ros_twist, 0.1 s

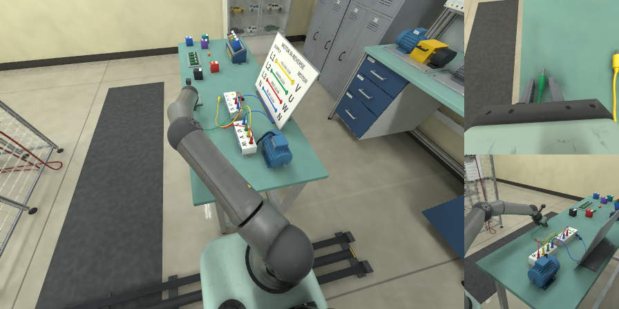R 852 173 16, 64 2 -77, 4 -100 0, 28. Camera 4 134 653, 58 -13 -80, -22 -98 0

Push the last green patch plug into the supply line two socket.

twist: {linear: {x: 0.000, y: 0.000, z: 0.000}, angular: {x: 0.00, y: 0.00, z: 0.00}}
gripper: {position: 0.019}
